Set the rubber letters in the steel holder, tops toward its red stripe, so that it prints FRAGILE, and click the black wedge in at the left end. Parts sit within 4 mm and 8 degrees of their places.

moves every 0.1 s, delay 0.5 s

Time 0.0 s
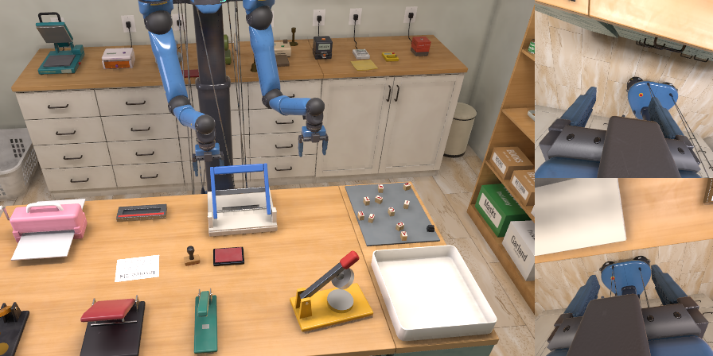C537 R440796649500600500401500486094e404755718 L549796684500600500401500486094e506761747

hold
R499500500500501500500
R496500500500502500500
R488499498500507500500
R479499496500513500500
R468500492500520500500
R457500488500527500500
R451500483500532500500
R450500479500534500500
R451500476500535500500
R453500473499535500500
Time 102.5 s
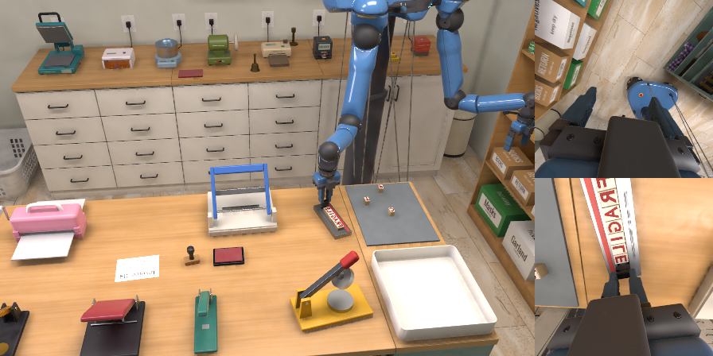C537 R556806615500600500406500465021e587760687 L777796697500600500410500456094e717761744

R500505500
hold
hold
hold
R500502500
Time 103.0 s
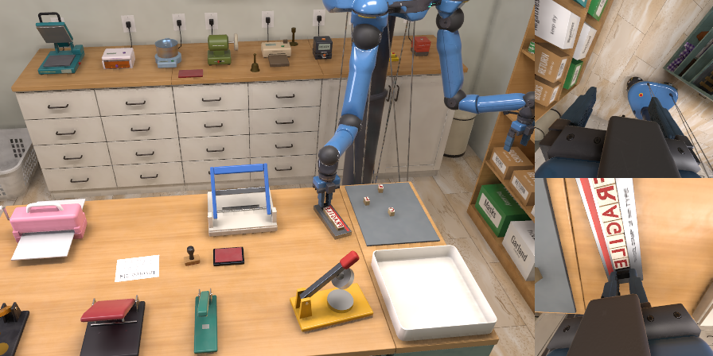C537 R556810615500600500406500465021e588760687 L777796697500600500410500456094e717761744

R500505500
R500507500
R500509500
R500510500
R500510500
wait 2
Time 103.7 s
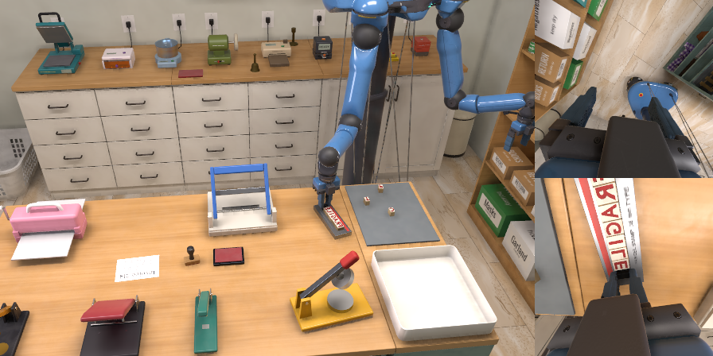C537 R556811614500600499406500465021e588760688 L777796697500600500410500456094e717761744

R500506500
R499503501
R499500501
R500497501
hold
hold
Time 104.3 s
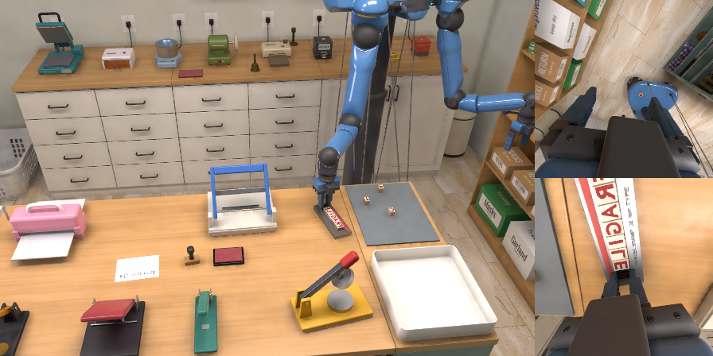C537 R556811614500600499406500465021e588760688 L777797697500600500410500456094e717761744

hold
hold
R500497500501500500521
hold
hold
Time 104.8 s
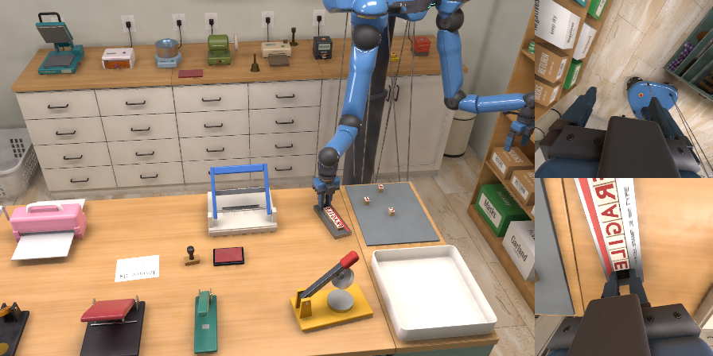C537 R556811614500600500407500464021e588761688 L777796697500600500410500456094e717761744

hold
hold
hold
R500499501
R500492500499500500500
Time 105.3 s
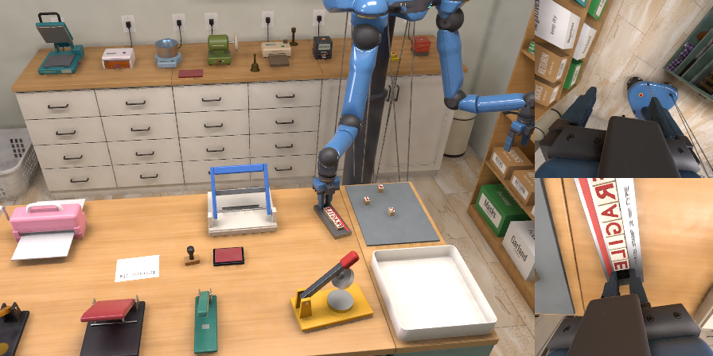C537 R556811614500600500407500464021e588760688 L777796697500600500410500456094e717761744

R499483500498500501500
R500472501498500501500
R501466502498500501500
R503469507497500501500
R506478515497500501500
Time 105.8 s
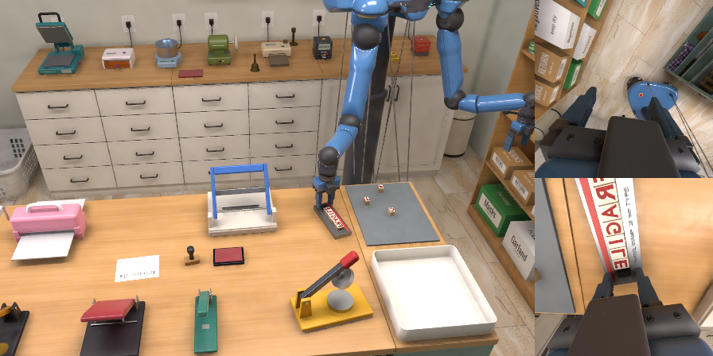C537 R556810615500600500407500465042e588760687 L777796697500600500410500456094e717761744

R511488526497500501500
R514496534498500501500
R515500536
R513501531500500500500
R508500520
